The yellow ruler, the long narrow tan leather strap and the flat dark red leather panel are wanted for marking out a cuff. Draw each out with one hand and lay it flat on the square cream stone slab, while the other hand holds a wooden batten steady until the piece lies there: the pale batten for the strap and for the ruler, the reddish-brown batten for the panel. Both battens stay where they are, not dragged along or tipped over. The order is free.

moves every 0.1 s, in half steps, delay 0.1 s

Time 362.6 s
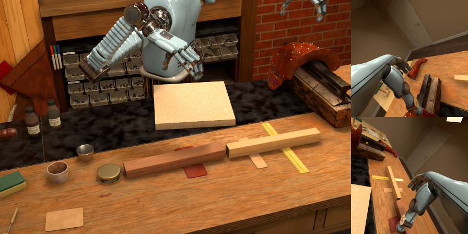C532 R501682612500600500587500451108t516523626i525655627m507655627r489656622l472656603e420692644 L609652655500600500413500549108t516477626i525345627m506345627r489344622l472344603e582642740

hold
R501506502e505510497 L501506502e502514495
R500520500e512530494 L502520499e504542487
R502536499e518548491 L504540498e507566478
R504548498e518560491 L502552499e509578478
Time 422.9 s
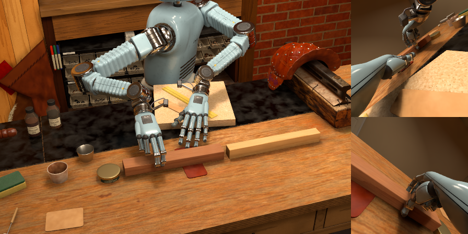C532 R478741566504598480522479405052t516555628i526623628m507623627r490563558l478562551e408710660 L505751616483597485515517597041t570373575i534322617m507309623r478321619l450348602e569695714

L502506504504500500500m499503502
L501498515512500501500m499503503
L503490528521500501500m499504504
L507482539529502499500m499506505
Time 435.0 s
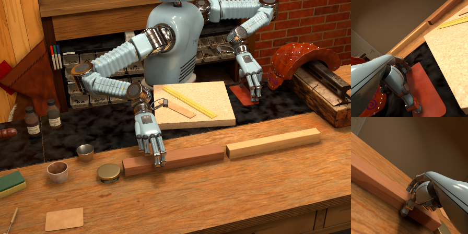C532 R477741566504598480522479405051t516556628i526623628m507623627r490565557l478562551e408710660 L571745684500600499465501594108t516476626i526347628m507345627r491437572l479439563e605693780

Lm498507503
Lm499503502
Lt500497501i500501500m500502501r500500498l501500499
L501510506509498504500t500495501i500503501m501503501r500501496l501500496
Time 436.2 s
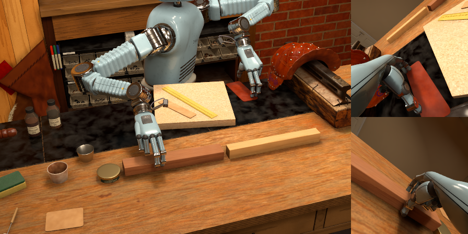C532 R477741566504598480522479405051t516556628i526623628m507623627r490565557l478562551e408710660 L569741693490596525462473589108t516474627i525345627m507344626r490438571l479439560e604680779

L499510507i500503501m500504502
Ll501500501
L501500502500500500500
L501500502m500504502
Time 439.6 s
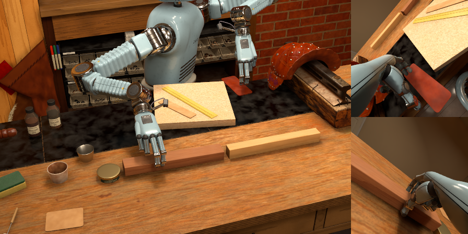C532 R477741566504598480522479405051t516556628i526623628m507623627r490565557l478562551e408710660 L564733705502591540496460591095t516466628i526356627m507355628r491437572l479439562e603675786

L490498507495536503500t500497501i500504500m500504500r500500498l501500499e498502521
L489498510495534503500t500493501i500506501m500507501r500500496l500500497e499504525
L489498510495534503500t500501499i500499500m500501500r500500501l500500501
L490500512493536504500t500503497m500498499
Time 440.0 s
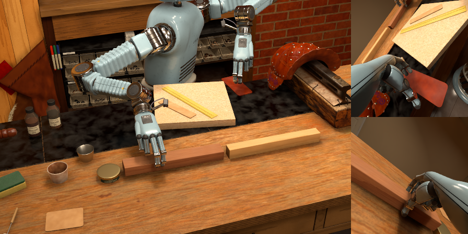C532 R477741566504598480522479405051t515556628i526623627m507624628r490565557l478562551e408711660 L562733706511593535521463590084t516461630i526361628m507360628r491437569l479439560e602677790

L492500511491534505500m500496499l501500502
L491500514489534505500l501500501
L491502514488534508500
L494504514488532511500
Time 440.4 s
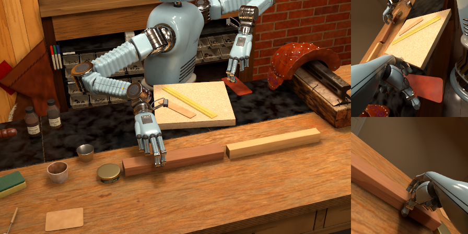C532 R477741566504598480522479405051t515556628i526623627m507624628r490565557l478562551e408710660 L560733708516596524546471584092t516465627i526357628m507357627r491437572l479439562e602682796

L495506516486530512500
L494508519487530514500
L496508518485530514500
L496510518484528517500
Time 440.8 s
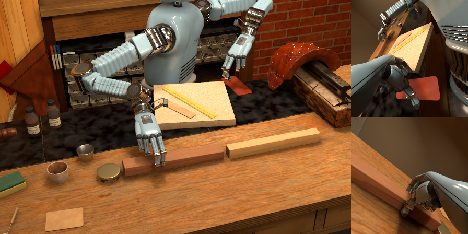C532 R477741566504598480522479405051t515556628i526623627m507624628r490565557l478562551e408710660 L559734711511599510567485573092t516465627i526357628m507357627r491437572l480439563e601689803

L497512520485526519500
L497512520488526520500
L498514517488526520500
Rt501505500 L498516517488528520500e496542500
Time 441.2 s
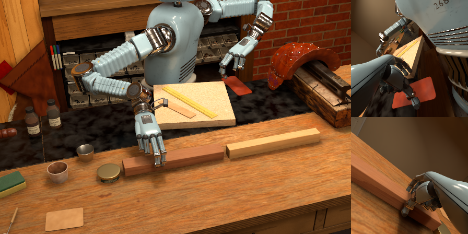C532 R478741566504598480522479405051t515556628i526623627m507624628r490565557l478562551e408710660 L557737714498600498581503558092t516465627i526357628m507357627r491437572l480439563e599700807

L498518517490526521500e497540495
L498520514491522518500e497540490
L498522510494516514500e497534490
L498514505497508508500
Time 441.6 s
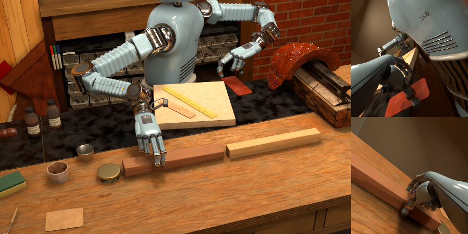C532 R478741566504598480522479405051t516556628i526623627m507624628r490565557l478562551e408710660 L556741717482598491589520542092t516465627i526357628m507357627r491437572l480439563e598708806

hold
hold
hold
L501512502
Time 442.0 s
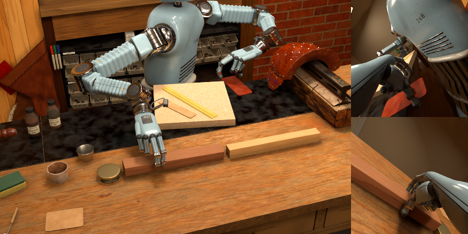C532 R477741566504598480522479405051t516556628i526623627m507624628r490565557l478562551e408710660 L556742717480597491589522540092t516465627i526357628m507357627r491437572l480439563e598709806

L504524503
L503528501
L500526500
L500526500
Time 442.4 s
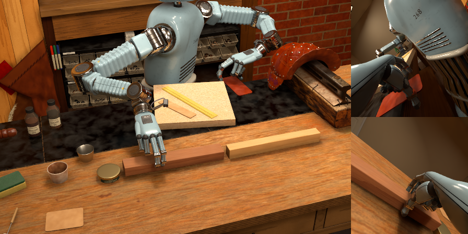C532 R478741566504598480522479405051t516556628i526623627m507624628r490565557l478562551e408710660 L556748717480597491589522540092t516465627i526357628m507357627r491437572l480439563e598712806

L501524502
L501514502
hold
L498502501
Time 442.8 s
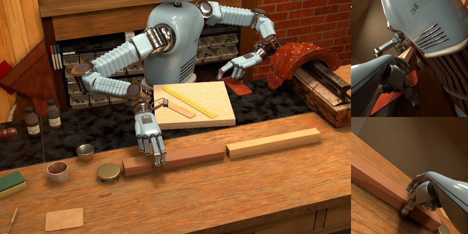C532 R477741566504598480522479405051t516556628i526623627m507624628r490565557l478562551e408710660 L556751718480597491589522540092t516465627i526357628m507357627r491437572l480439563e597713806

hold
L500500500500502500500t500494501i500505500m500506500
Lt500488501i500511500m500512500
Lt500488501i500511500m500512500
